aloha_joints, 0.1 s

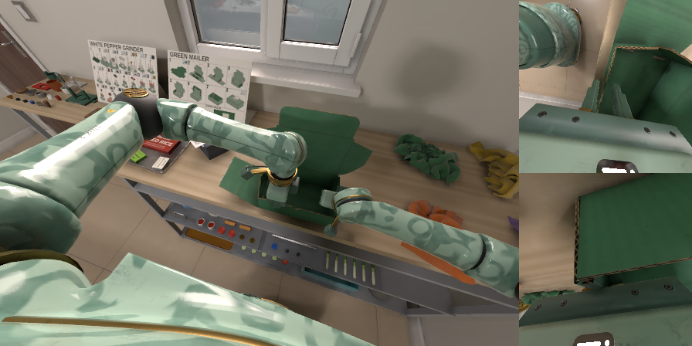R joints 58 34 -87 107 47 -90 108, 492 -127 29, 58 0 -81, 0 100 0, 9. L joints 86 22 -100 107 103 -94 27, 398 47 95, 4 -2 -100, 100 3 4, 24. Torso joints 383. Base. Head 17 52. Camera 122 21 564, 59 18 -78, 29 -96 0
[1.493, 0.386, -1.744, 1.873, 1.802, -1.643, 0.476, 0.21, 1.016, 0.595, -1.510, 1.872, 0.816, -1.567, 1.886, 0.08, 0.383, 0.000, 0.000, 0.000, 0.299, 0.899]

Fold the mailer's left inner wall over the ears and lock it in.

[1.509, 0.589, -1.714, 2.044, 1.747, -1.586, 0.542, 0.18, 1.002, 0.593, -1.520, 1.865, 0.763, -1.557, 1.901, 0.00, 0.383, 0.000, 0.000, 0.000, 0.296, 0.899]
